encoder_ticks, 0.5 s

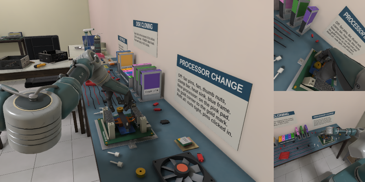R joints 72 44 -76 113 43 -83 70, 561 -97 67, 1 -1 -100, 100 -6 1, 35, tips 15 22 125, 24 72 126, 6 71 125, -10 40 66, -21 39 59. Torso joints 607. Base. Camera 371 -773 429, 34 86 -38, 93 -37 -1
2868,2548,1182,3329,2542,1103,2842,35,15,22,125,24,72,126,6,71,125,-10,40,66,-21,39,59,607,0,0,2048

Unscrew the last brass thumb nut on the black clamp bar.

2867,2549,1183,3326,2545,1107,2839,20,15,29,124,24,65,126,6,66,125,-10,40,65,-21,40,59,607,0,0,2048
